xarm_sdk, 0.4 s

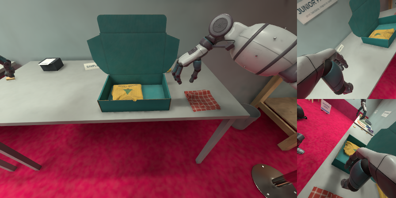R 744 -246 161, -1 -8 -100, 9 99 -8, 40, tips 21 28 153, 30 88 155, 6 88 155. L 709 574 238, 1 1 -100, -90 43 -1, 59, tips 21 -18 153, 30 -98 155, 6 -98 155. Base. Head -5 42. Camera 247 -7 492, 74 -7 -67, -9 -100 0
right.set_servo_cartesian([744.1, -245.7, 160.6, -175.6, 0.0, 174.8])
right.set_gripper_position(283)
right.move_thumb(21.3, 28.0, 153.0)
right.move_index(29.7, 88.0, 154.6)
right.move_middle(5.7, 88.2, 154.8)
left.set_servo_cartesian([709.5, 573.8, 237.7, -179.6, 0.5, -115.2])
left.set_gripper_position(424)
left.move_thumb(20.9, -18.1, 153.1)
left.move_index(30.0, -97.7, 154.6)
left.move_middle(5.9, -98.0, 154.7)
base.move(0.0, 0.0, 0.0)
head.move(-5.1, 42.1)

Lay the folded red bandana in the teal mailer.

right.set_servo_cartesian([743.9, -245.9, 160.6, -175.7, 0.0, 174.8])
right.set_gripper_position(282)
right.move_thumb(21.5, 28.5, 153.1)
right.move_index(29.7, 88.1, 154.6)
right.move_middle(5.8, 88.3, 154.8)
left.set_servo_cartesian([709.2, 573.5, 238.3, -179.6, 0.6, -115.2])
left.set_gripper_position(427)
left.move_thumb(21.0, -17.9, 153.1)
left.move_index(29.9, -98.3, 154.6)
left.move_middle(6.0, -98.4, 154.7)
base.move(-3.2, -64.9, -0.1)
head.move(-5.2, 41.9)
